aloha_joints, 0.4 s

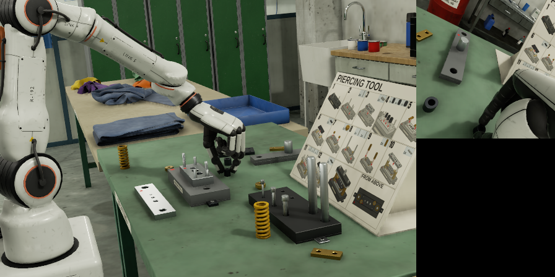R joints -26 4 121 -58 47 72, 572 150 28, 0 1 -100, 90 -43 0, 3, tips 21 47 176, 22 81 178, 9 61 98, -14 57 87, -30 57 78. Torso joints 397. Base. Camera 128 -1206 469, 27 93 -24, 95 -30 -9
[-0.452, 0.066, 2.103, -1.020, 0.815, 1.249, 0.02, 0.021, 0.047, 0.176, 0.022, 0.081, 0.178, 0.009, 0.061, 0.098, -0.014, 0.057, 0.087, -0.030, 0.057, 0.078, 0.397, 0.000, 0.000, 0.000]

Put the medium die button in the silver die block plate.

[-0.445, -0.033, 2.115, -0.964, 0.869, 1.118, 0.00, 0.022, 0.057, 0.174, 0.024, 0.071, 0.175, 0.009, 0.061, 0.092, -0.014, 0.058, 0.082, -0.030, 0.058, 0.074, 0.397, 0.000, 0.000, 0.000]
